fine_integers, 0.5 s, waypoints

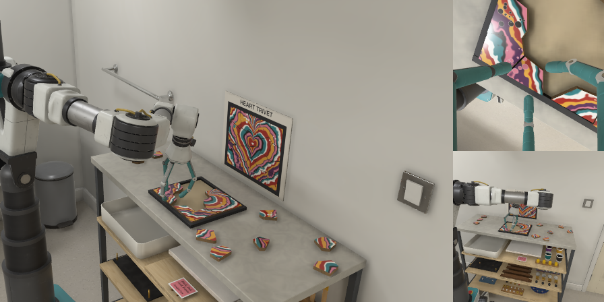R 366 -353 38, -1 22 -98, -20 -96 -21, 55, tips 0 -33 199, 29 17 199, -29 17 199. Base. Camera -549 -1445 792, 68 63 -38, 70 -72 6
36560,-35257,3802,-29085,2974,465,5453,0,-3342,19941,2933,1673,19932,-2914,1717,19943,0,0,0

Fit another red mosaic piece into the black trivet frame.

43058,-46707,4454,-28618,-9511,-487,5437,0,-3347,19937,2921,1654,19931,-2930,1710,19939,7,-9,1
